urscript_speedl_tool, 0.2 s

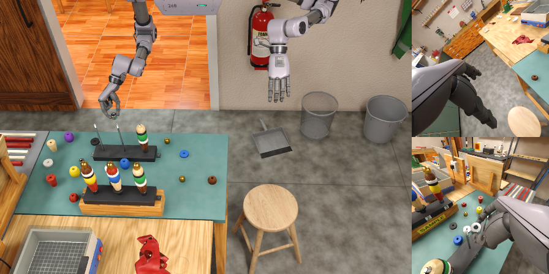R -460 1244 1300, 23 86 -45, -94 8 -33, 9, tips 15 30 124, 22 63 125, 5 45 63, -12 43 56, -28 40 51. L 205 1048 1208, 0 100 0, 6 0 100, 96, tips 15 12 123, 26 -105 124, 5 -106 125, -16 -106 122, -40 -102 103. Base. Camera 1482, -3 73 68, 100 5 0

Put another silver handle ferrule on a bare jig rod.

speedl(in_tool([0.056, -0.002, 0.050, 0.02, 0.01, 0.01]), a=5) # right
rq_move(255) # right
set_thumb([0.000, 0.000, 0.000]) # right
set_index([0.000, 0.000, 0.000]) # right
set_middle([0.000, 0.000, 0.000]) # right
set_ring([0.000, 0.000, 0.000]) # right
set_little([0.000, 0.000, 0.000]) # right
speedl(in_tool([0.000, 0.000, 0.000, 0.00, 0.00, 0.00]), a=5) # left
rq_move(0) # left
set_thumb([0.000, 0.000, 0.000]) # left
set_index([0.000, 0.000, 0.000]) # left
set_middle([0.000, 0.000, 0.000]) # left
set_ring([0.000, 0.000, 0.000]) # left
set_little([0.000, 0.000, 0.000]) # left
set_base([0.000, 0.000, 0.00])
